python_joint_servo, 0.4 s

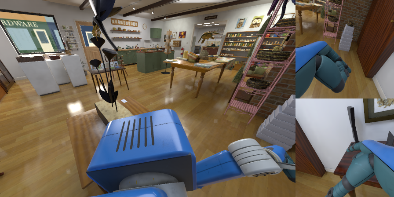R joints 15 10 -2 143 -2 -95 80, 533 -190 203, 65 51 -57, 62 -79 0, 92, tips 20 -27 117, 22 117 119, 6 44 74. L joints 15 10 -3 143 -3 -95 81, 534 183 202, 64 -51 -57, -62 -78 0, 0, tips 21 -44 81, 17 -47 124, 6 -43 74. Torso joints 416. Base. Head 84 30. Camera 62 90 558, 9 86 -50, 99 -10 0
right.servo_j([0.260, 0.166, -0.029, 2.497, -0.043, -1.659, 1.392])
right.gripper.move(0.092)
right.move_thumb(0.020, -0.027, 0.117)
right.move_index(0.022, 0.117, 0.119)
right.move_middle(0.006, 0.044, 0.074)
left.servo_j([0.266, 0.169, -0.054, 2.492, -0.055, -1.663, 1.414])
left.gripper.move(0.000)
left.move_thumb(0.021, -0.044, 0.081)
left.move_index(0.017, -0.047, 0.124)
left.move_middle(0.006, -0.043, 0.074)
torso.move(0.416)
base.move(0.000, 0.000, 0.000)
head.move(1.468, 0.523)

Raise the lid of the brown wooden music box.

right.servo_j([0.259, 0.167, -0.027, 2.496, -0.040, -1.658, 1.392])
right.move_thumb(0.020, -0.027, 0.116)
right.move_middle(0.006, 0.044, 0.075)
left.servo_j([0.267, 0.168, -0.057, 2.490, -0.059, -1.663, 1.415])
left.move_index(0.017, -0.048, 0.125)
left.move_middle(0.006, -0.043, 0.075)
base.move(-0.019, 0.026, 0.199)
